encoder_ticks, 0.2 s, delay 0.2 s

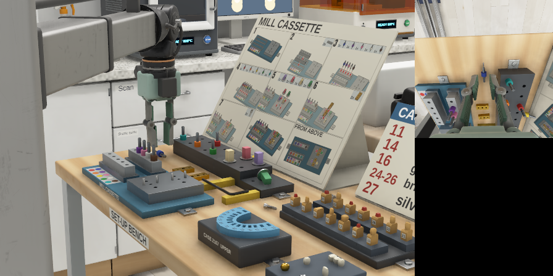R joints 45 90 208 204 0 -90 -44, 671 -612 40, 0 0 -100, -1 -100 0, 23. Torso joints 625. Camera -529 -24 390, 84 -49 -25, -50 -86 -1
2555,3074,208,204,2048,1022,1544,23,625

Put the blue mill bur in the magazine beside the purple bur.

2555,3064,208,204,2048,1032,1538,23,625
